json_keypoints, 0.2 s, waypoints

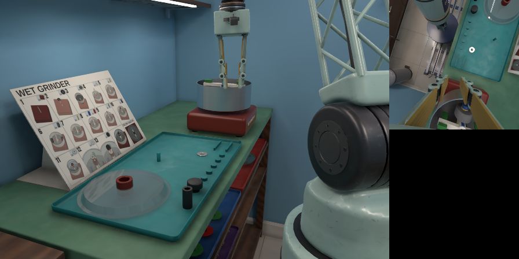R 399 -543 230, -6 6 -100, 98 18 -5, 40. Base. Camera 118 536 408, 35 -88 -31, -93 -37 0
{"arm": {"points": [406.4, -550.1, 349.2, 370.0, -548.5, 231.1, 428.5, -537.8, 228.2]}, "base": [0.0, 0.0, 0.000]}

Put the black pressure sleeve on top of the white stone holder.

{"arm": {"points": [402.4, -495.5, 335.0, 365.5, -491.4, 217.1, 423.9, -480.1, 214.2]}, "base": [0.0, -0.4, 0.000]}
